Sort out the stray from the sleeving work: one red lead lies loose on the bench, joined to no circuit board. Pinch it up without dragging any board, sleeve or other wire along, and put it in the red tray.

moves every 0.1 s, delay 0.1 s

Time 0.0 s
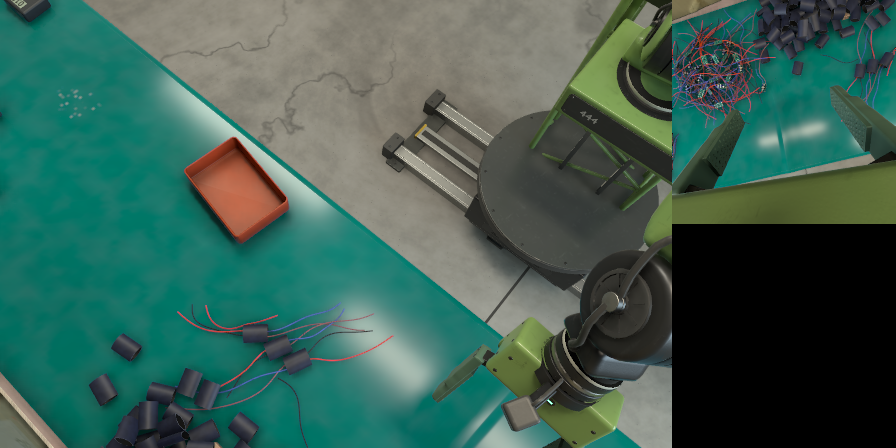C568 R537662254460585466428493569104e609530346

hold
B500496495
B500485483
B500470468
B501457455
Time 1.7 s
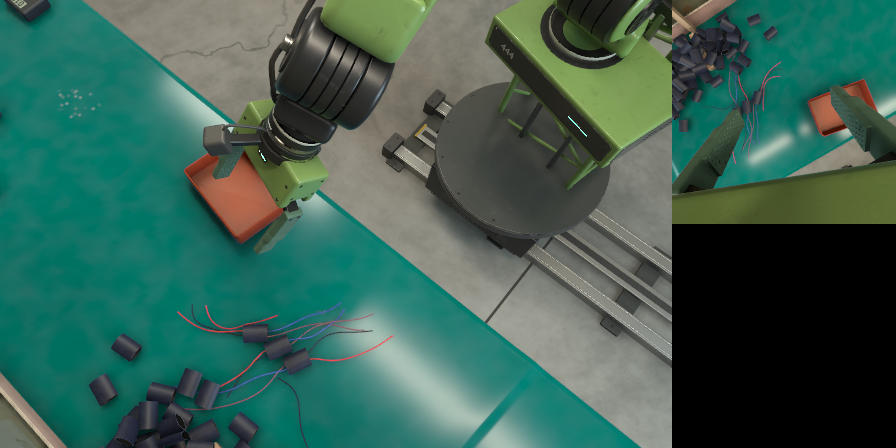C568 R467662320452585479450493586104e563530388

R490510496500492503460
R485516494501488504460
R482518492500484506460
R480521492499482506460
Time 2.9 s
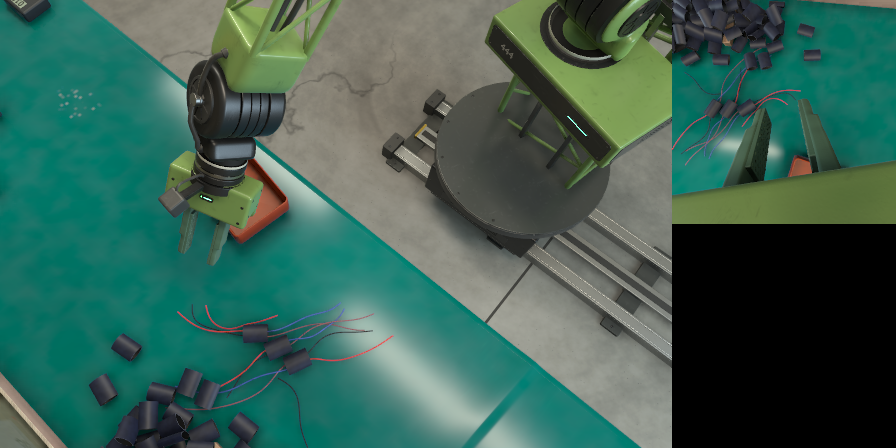C568 R447688310472579445406488531032e528549382

R489523492500482498500
R490524493500482497500
R492523493501482497500
R493523494501482498500
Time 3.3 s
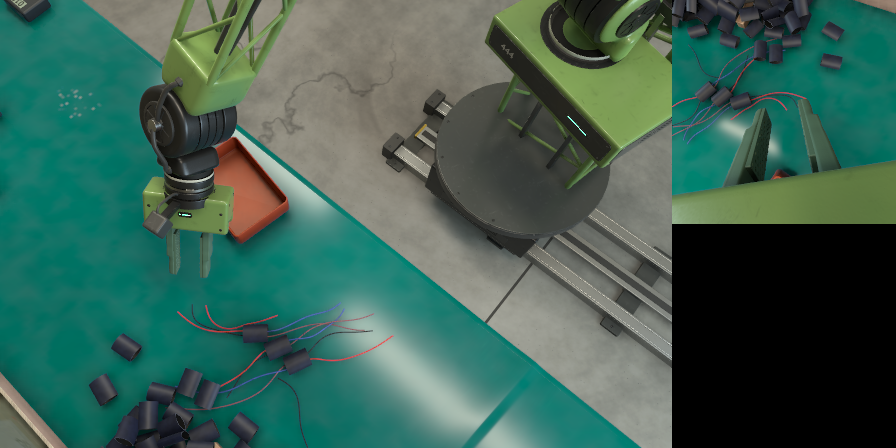C568 R443699307491580440400492504032e514559380

R495522494502482498500
R496523494503482497500
R498522494503482497500
R500520496503485497500
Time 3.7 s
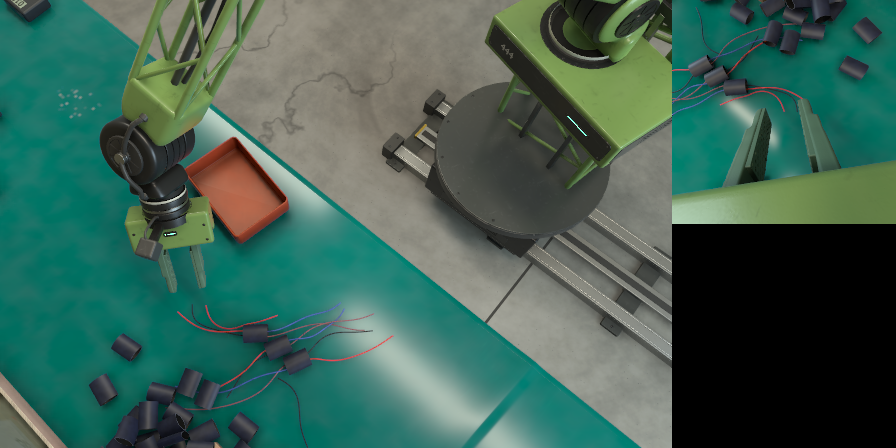C568 R441708304510582444403496476032e504571376

R502516497503488498500
R502511497503491498500
R502507498502494499500
hold
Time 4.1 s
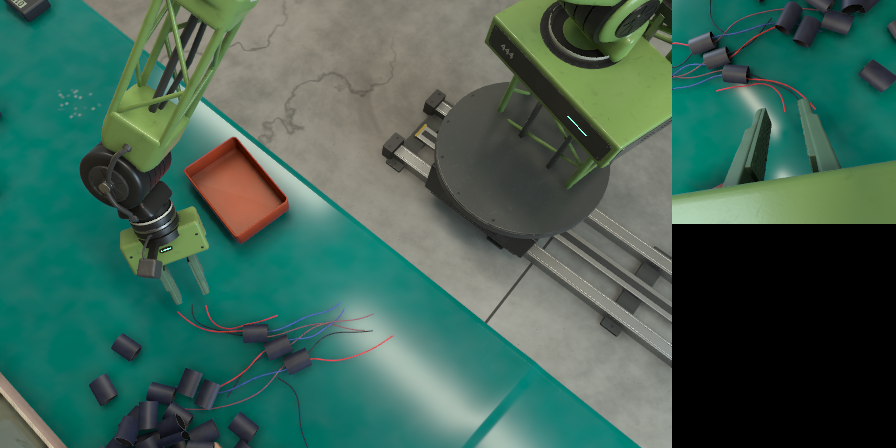C568 R442714303520584449407500462032e500577372

hold
hold
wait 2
R501500499
hold
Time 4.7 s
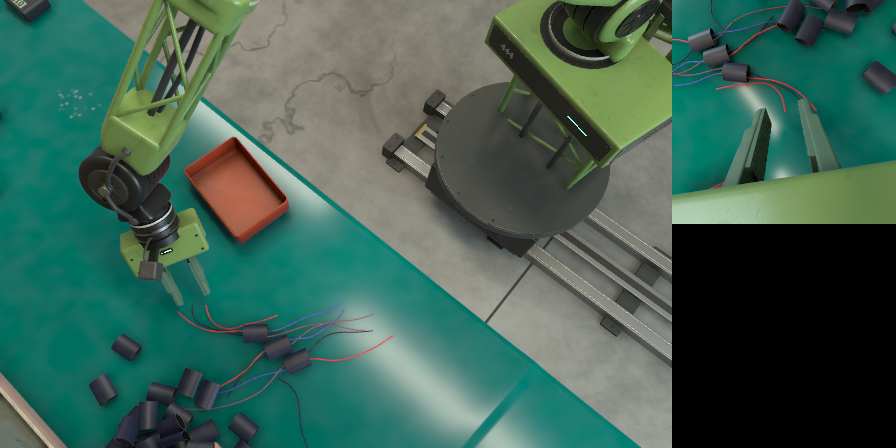C568 R442714303520584449408500462032e500577372

hold
hold
R503507495500499500477
R506514491
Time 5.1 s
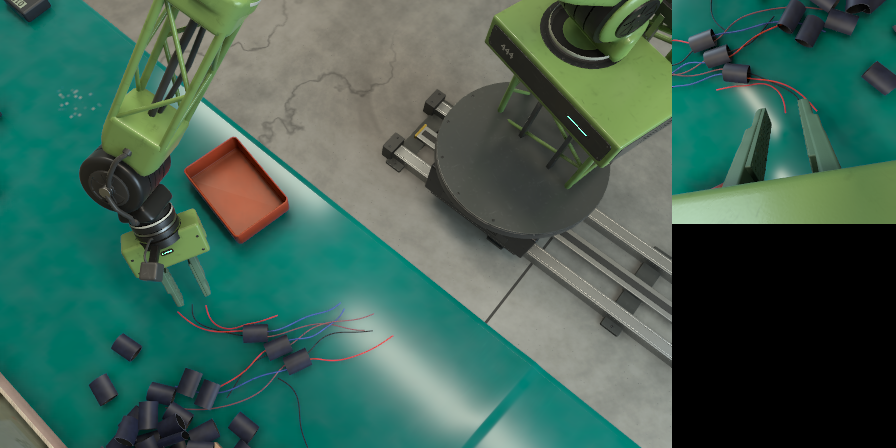C568 R443715302521584450408499461031e499577371

R507520489
R506520491
R505519493
R503516496
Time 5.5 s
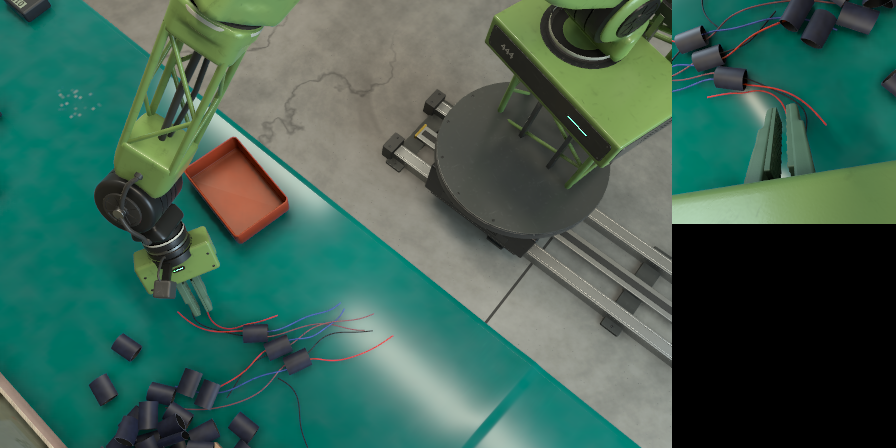C568 R446724298521584450408500461008e498582367

R501511498
R500509499
R500507500
R499506501
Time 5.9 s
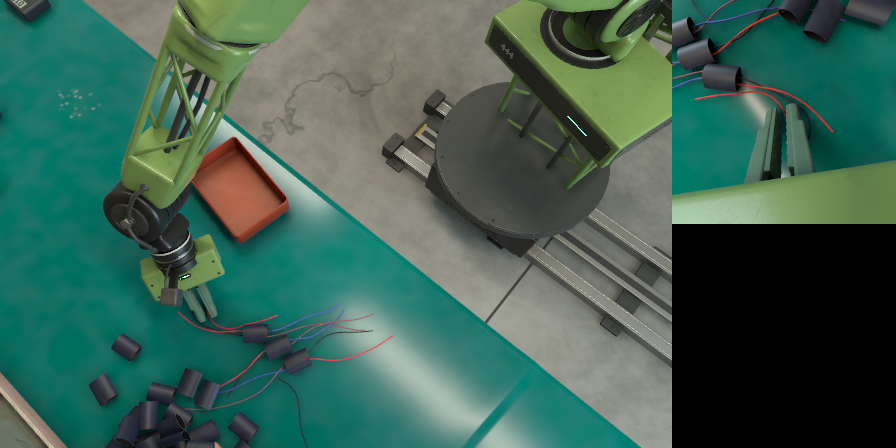C568 R446728298521584450408500461008e496585366

hold
R500501500
hold
hold
R500502500
R500504500
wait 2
R500504499500500500503
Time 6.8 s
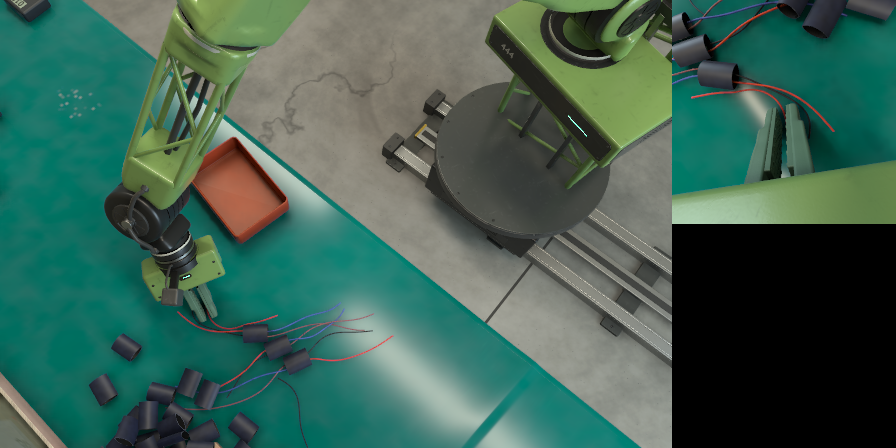C568 R446728298521584450408500461008e496585366

R500504499500500500503
R501504500500499500496
hold
hold
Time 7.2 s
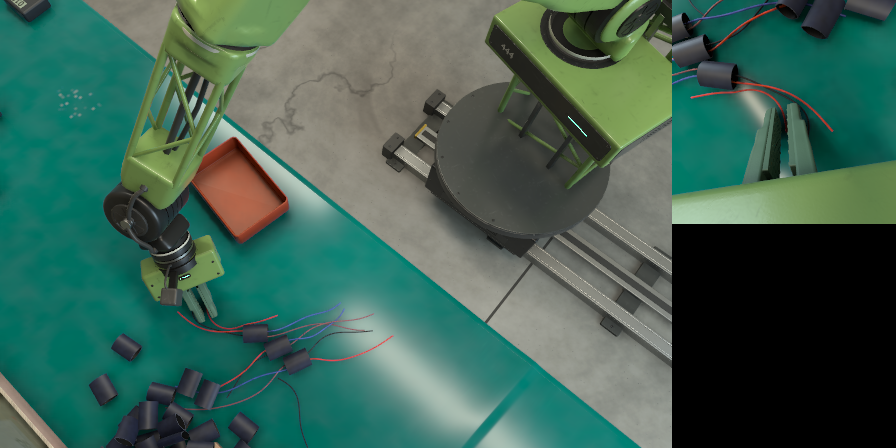C568 R446729298521584449408500460007e495586366

hold
R499502499
R499500499
R499499499
hold
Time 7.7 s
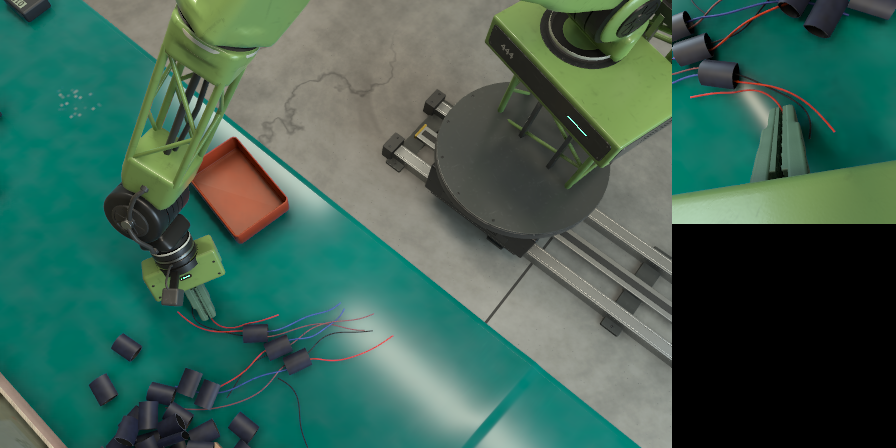C568 R446729298521584450408500460002e495586366

hold
hold
R500491502
R500482504
R501471509
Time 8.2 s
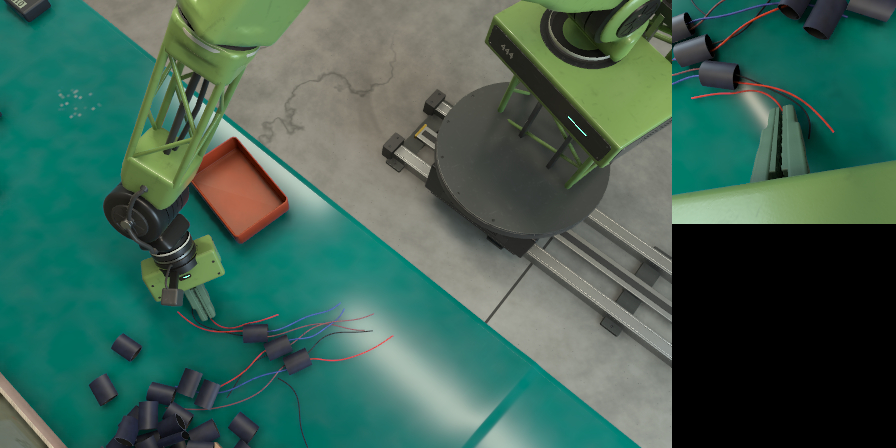C568 R446726298521584450408499460002e497583367

R501465514
R502456520
R503454523
R504453525
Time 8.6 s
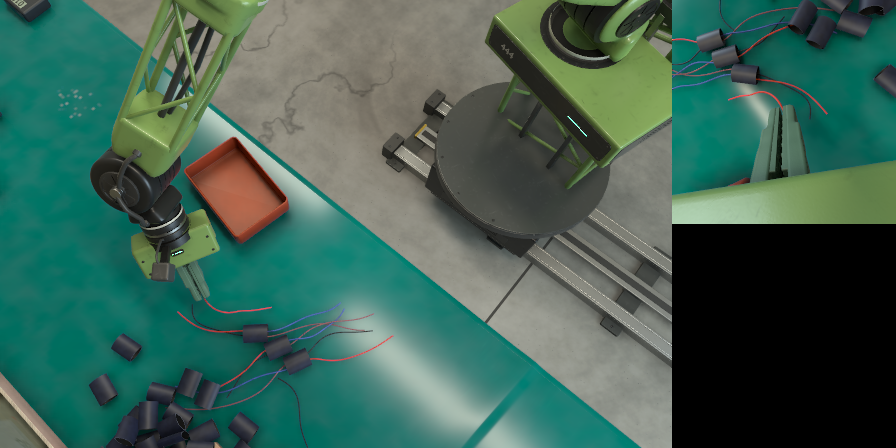C568 R446709305521584449408499461002e504570376

R504454526500500499500
R504460524
R504467520
R504476514
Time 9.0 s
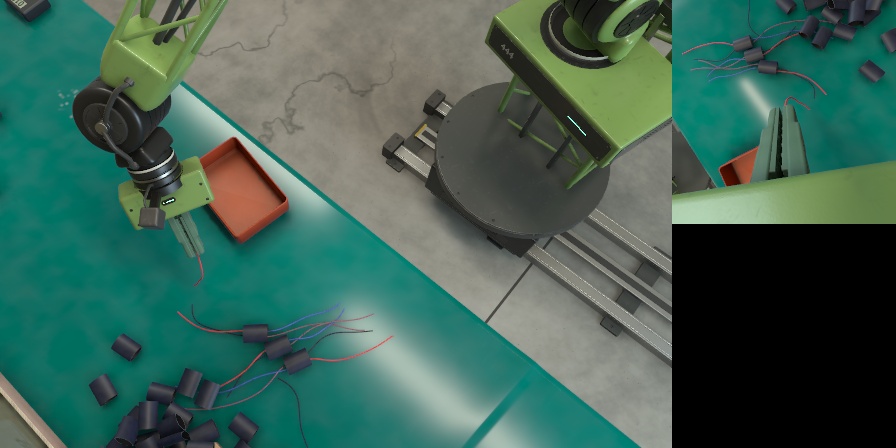C568 R448691316521584449408500461002e513558385

R502485509501500500500
R501493505
hold
hold
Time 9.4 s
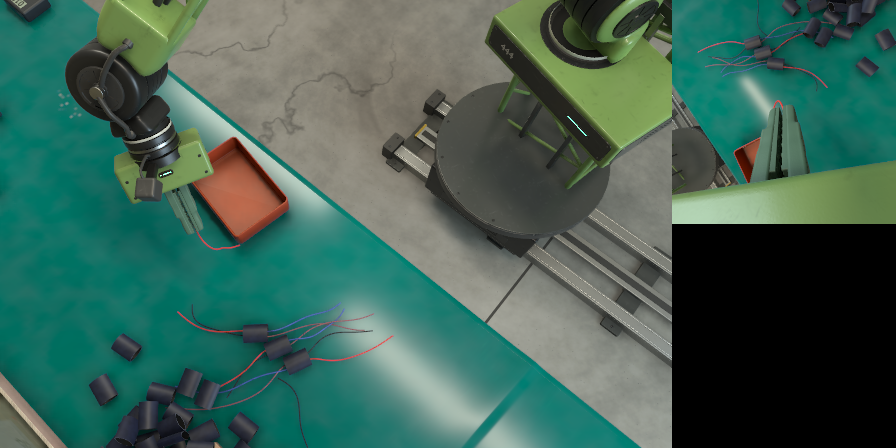C568 R449684320521584450408500461002e515556388

hold
hold
hold
hold
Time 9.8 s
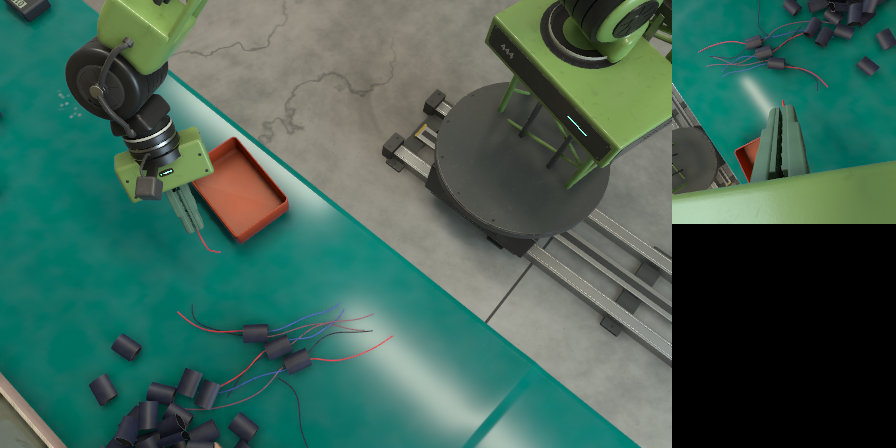C568 R449685320521584450408500461002e515556388

hold
R500500500500501500500
R501499503499504500500
R503497506498508500500
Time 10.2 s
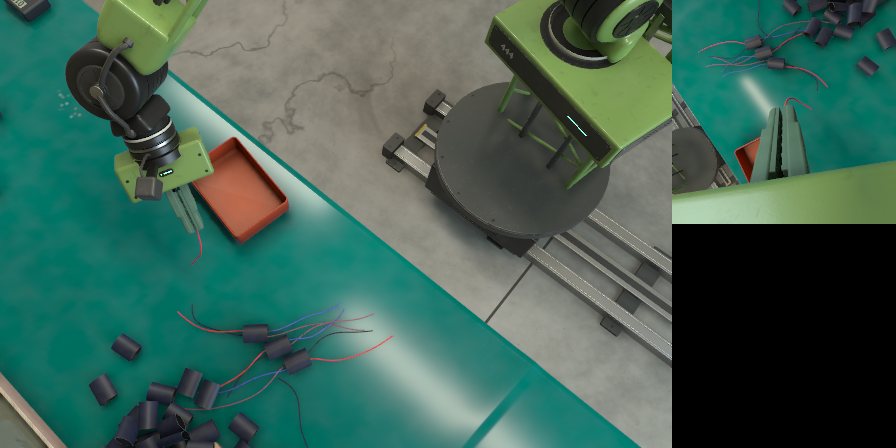C568 R449685320521584450408500462002e516555388

R505494509498514500500
R506494511498517500500
R507494513498518500500
R506495514498519500500
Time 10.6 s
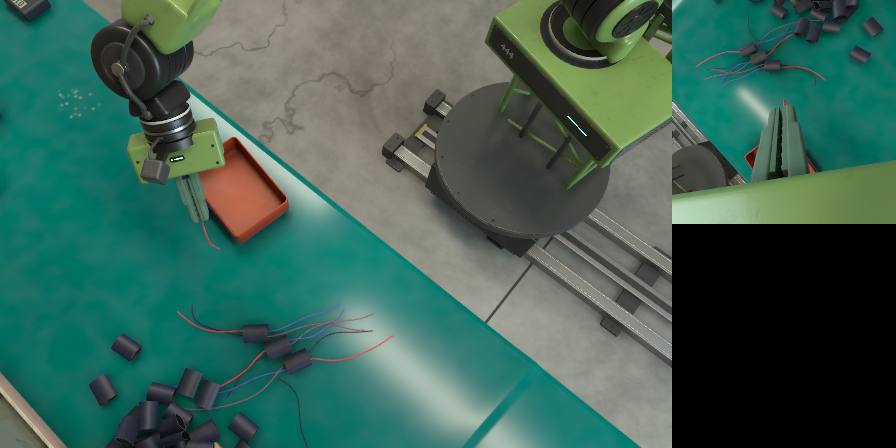C568 R451683324509582444402499482002e522549393

R507496515499519500500
R507497515499519500500
R507498515500519500500
R508498516501519500500
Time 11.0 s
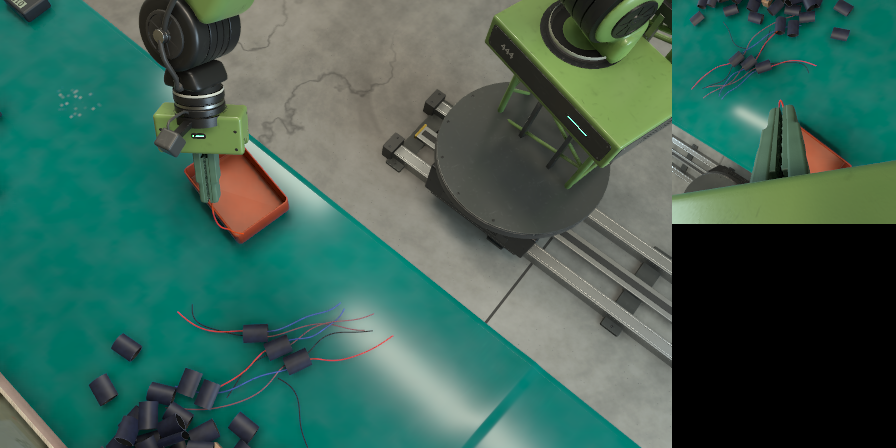C568 R454681330493581442401499512002e531542398

R508501517501519499500
R507503517502519499500
R507506517503519499500
R507509516503519498500
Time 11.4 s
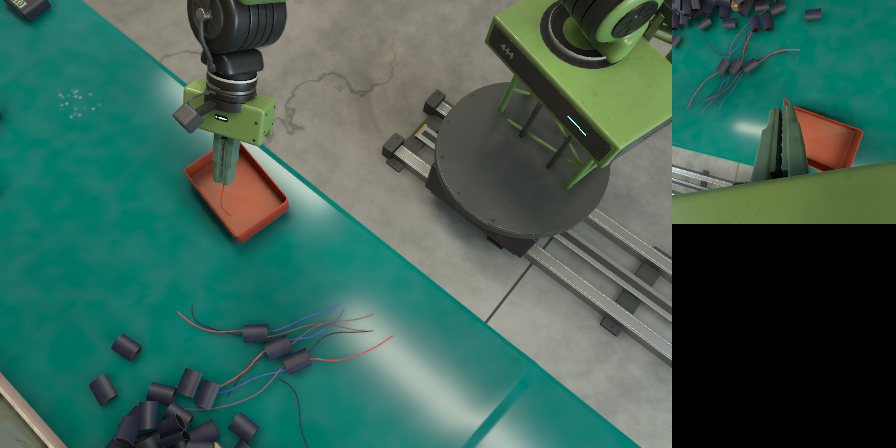C568 R457682338477582448408500540002e538538399

R505513513504518498500
R503519509504516498500
R502526505503510498500
R501533503
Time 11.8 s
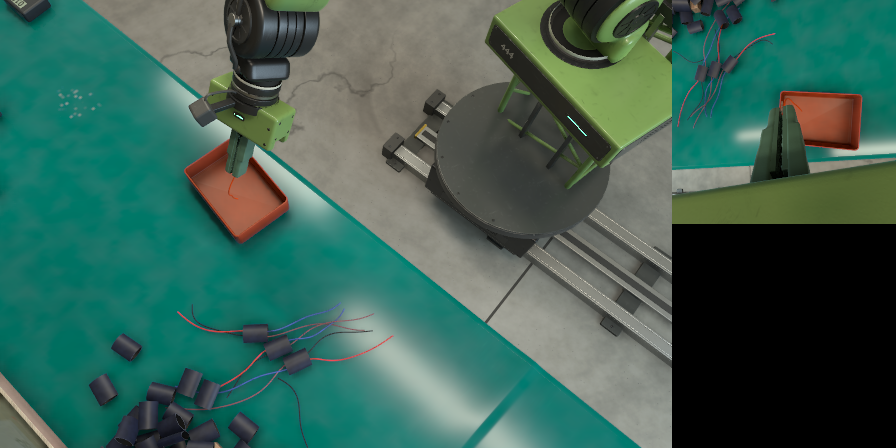C568 R460688343468585459421500561002e537539396

R496532505
R489526513
R483521520
R480520523
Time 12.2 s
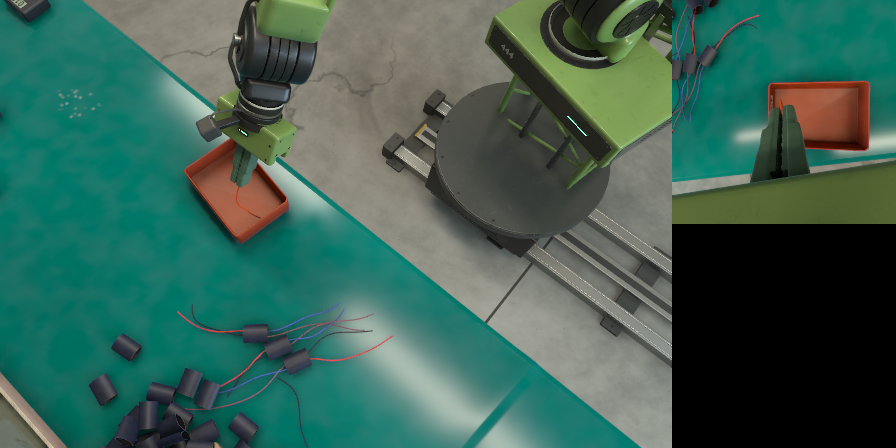C568 R457701347468586460422500562002e526546395

R481521521
R484524518
R487527514
R490528511
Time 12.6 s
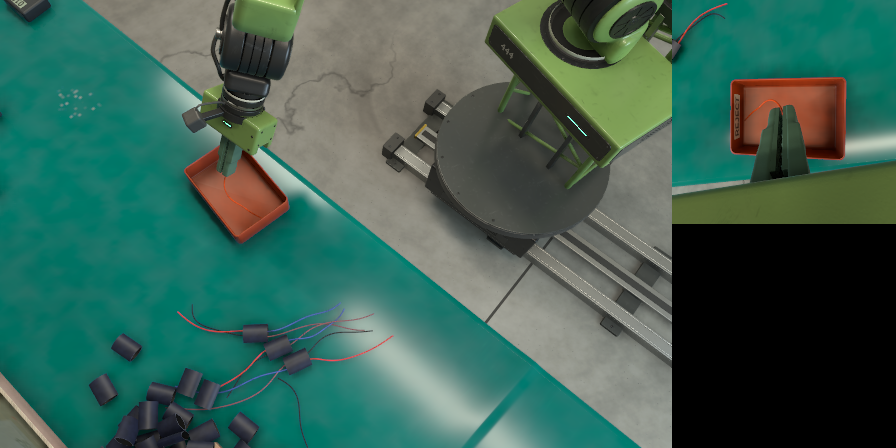C568 R449711356468586460422500562002e514553398

R493528508
R495527506
R497523504
R499518501
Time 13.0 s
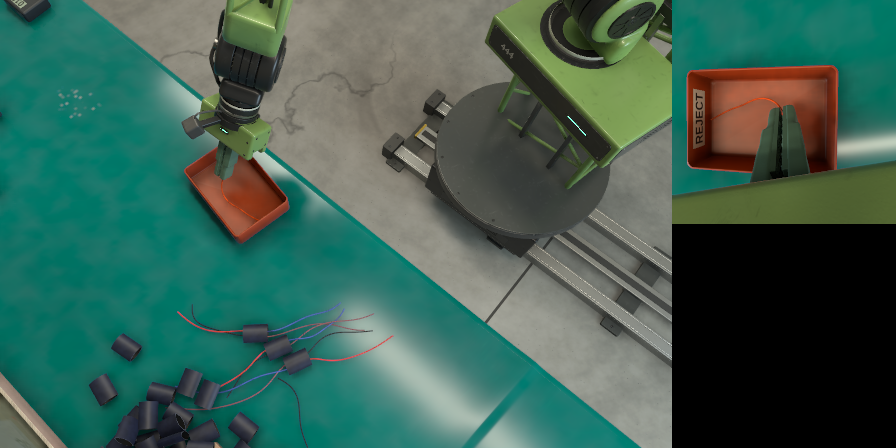C568 R446723359468586460422500562002e505561397

R500511501
R500505500
hold
hold
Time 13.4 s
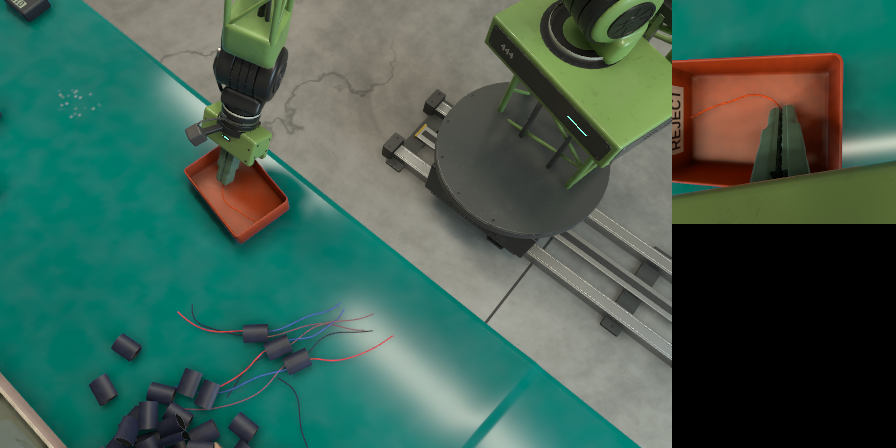C568 R446727359468586460422500562002e502564397

R500500500500500500511
hold
hold
hold
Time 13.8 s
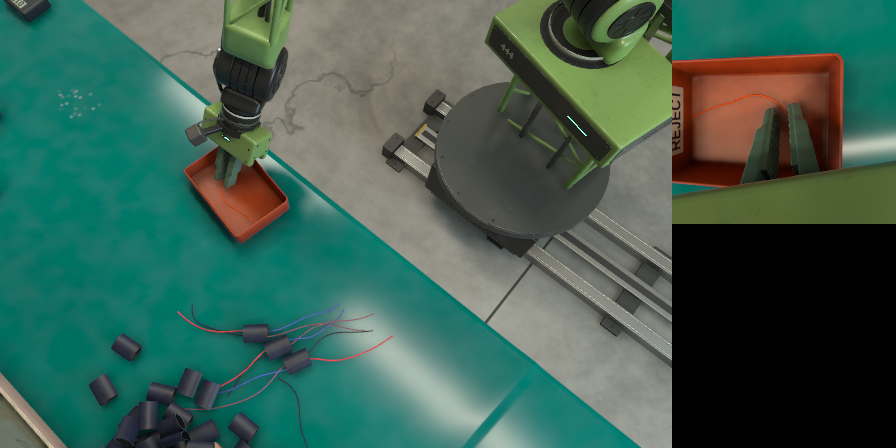C568 R446727359468586460422500562013e502564397

R501493500
R501481500499500500500
R502466501
R502455503499500500500
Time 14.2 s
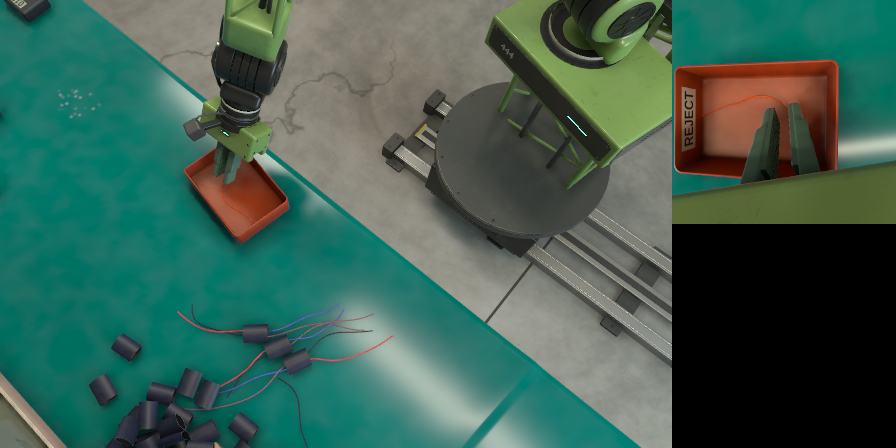C568 R446719359468586459422501562013e508558399

R504451505500500500532
R504456506
R503466505
R502477504501500500500
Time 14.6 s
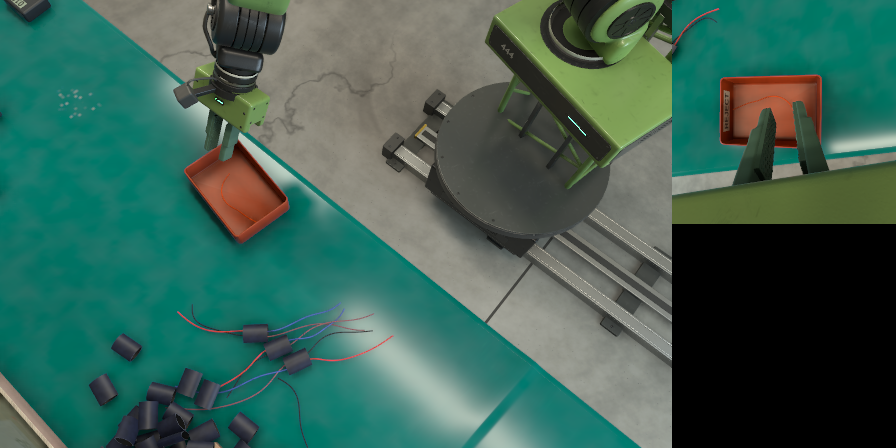C568 R448700362468586459422500562034e523546405

R502487502
hold
hold
hold
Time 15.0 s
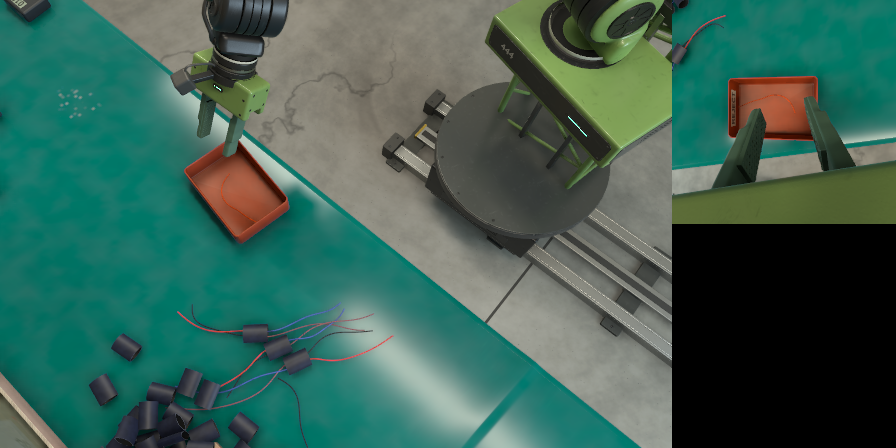C568 R448697362468586460422500562045e525543405

hold
hold
hold
hold
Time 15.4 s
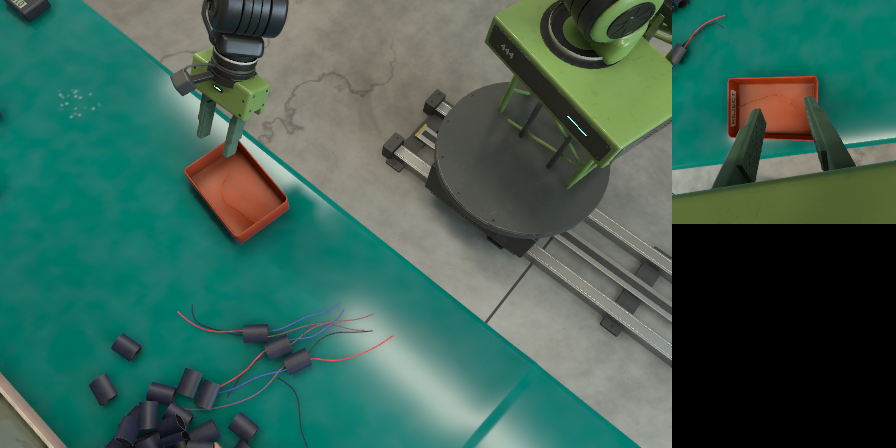C568 R448697362468586460422500562045e525544405

hold
hold
hold
hold
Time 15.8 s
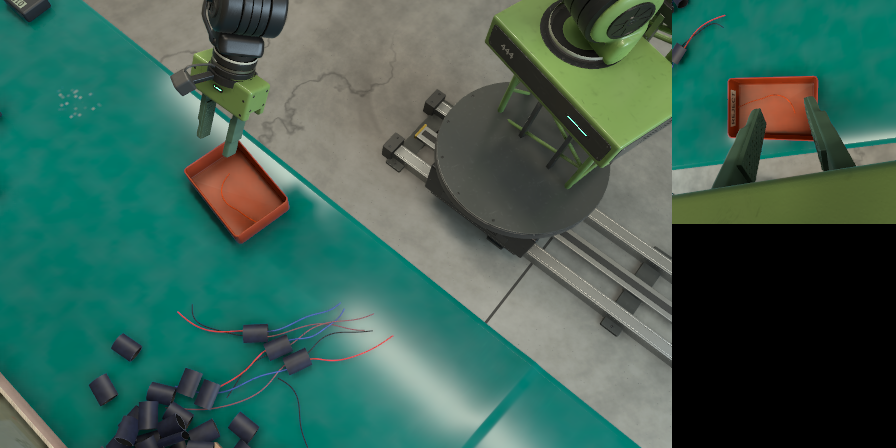C568 R448697362468586460422500562045e525544405

done
